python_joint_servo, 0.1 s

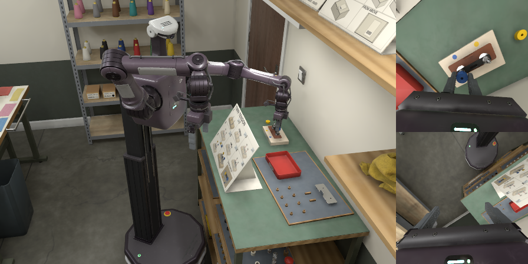R joints -1 146 17 104 -84 57 117, 395 -347 497, 0 0 -100, 0 100 0, 110. L joints 69 50 -74 47 -80 -9 79, 546 475 89, 0 0 -100, 9 100 0, 26. Torso joints 844. Base. Camera 830 -1355 1238, -33 77 -55, 92 39 -1
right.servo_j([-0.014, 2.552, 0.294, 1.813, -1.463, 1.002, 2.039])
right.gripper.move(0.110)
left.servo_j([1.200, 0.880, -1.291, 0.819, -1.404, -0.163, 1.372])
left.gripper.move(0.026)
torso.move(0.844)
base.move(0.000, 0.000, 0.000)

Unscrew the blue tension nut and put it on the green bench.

right.servo_j([-0.015, 2.555, 0.294, 1.810, -1.464, 1.004, 2.036])
left.servo_j([1.186, 0.883, -1.259, 0.821, -1.405, -0.178, 1.870])
left.gripper.move(0.021)
